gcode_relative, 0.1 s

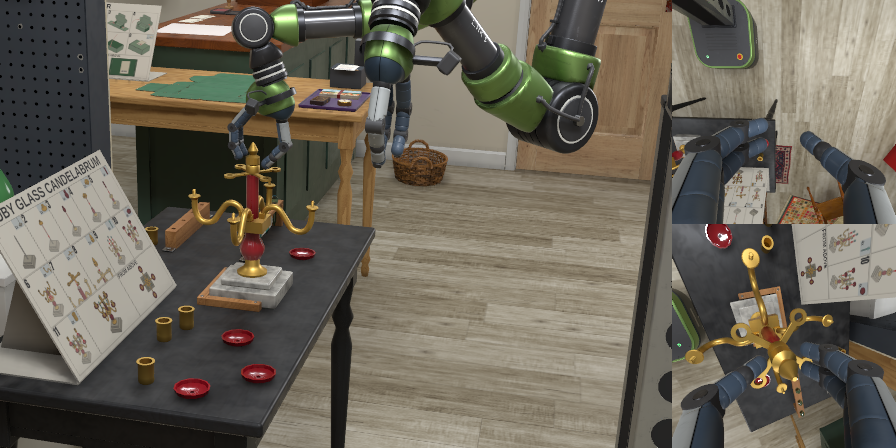R 662 -13 1016, 29 -6 -96, 95 -10 29, 35, tips 0 -27 145, 12 25 146, -12 25 147. L 343 524 1186, 1 -3 -100, 9 100 -3, 34, tips 0 26 146, 12 -25 146, -12 -25 147. Base. Camera 170 1724 1491, 18 -93 -32, -98 -20 3

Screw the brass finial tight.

T1 G91 G1 X0.0 Y-1.0 Z0.3 A0.5 B0.4 C12.0 S34.7
T2 G91 G1 X0.0 Y0.0 Z0.0 A0.0 B0.0 C0.0 S34.1
